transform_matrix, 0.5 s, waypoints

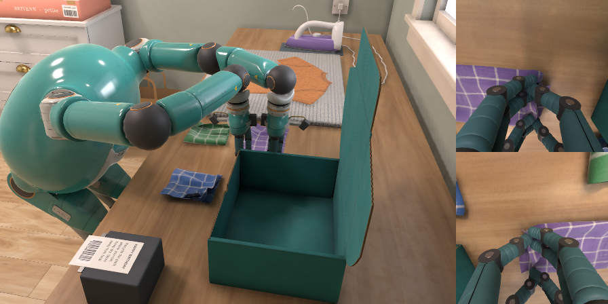R 543 -82 782, 10 6 -99, -1 100 6, 0, tips 0 -8 145, 12 2 146, -12 4 147. L 626 -78 784, -4 5 -100, 0 -100 -5, 0, tips 0 0 142, 12 -1 146, -12 5 143. Base. Camera 711 -1018 1382, -19 83 -53, 98 22 0
right matrix: -0.995 -0.009 0.095 0.543 -0.003 0.998 0.061 -0.082 -0.096 0.060 -0.994 0.782; gripper: 0.000; thumb: 0.000 -0.008 0.145; index: 0.012 0.002 0.146; middle: -0.012 0.004 0.147
left matrix: 0.999 -0.003 -0.035 0.626 -0.001 -0.999 0.048 -0.078 -0.035 -0.048 -0.998 0.784; gripper: 0.000; thumb: 0.000 0.000 0.142; index: 0.012 -0.001 0.146; middle: -0.012 0.005 0.143
base: 0.000 0.000 0.000

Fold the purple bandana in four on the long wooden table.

right matrix: -0.996 -0.008 0.093 0.542 -0.002 0.998 0.060 -0.083 -0.093 0.059 -0.994 0.781; thumb: 0.000 0.023 0.125; index: 0.012 -0.021 0.132; middle: -0.012 -0.021 0.132
left matrix: 0.999 -0.002 -0.032 0.627 0.000 -0.999 0.049 -0.079 -0.032 -0.049 -0.998 0.784; gripper: 0.032; thumb: 0.000 0.029 0.145; index: 0.012 -0.027 0.146; middle: -0.012 -0.022 0.147
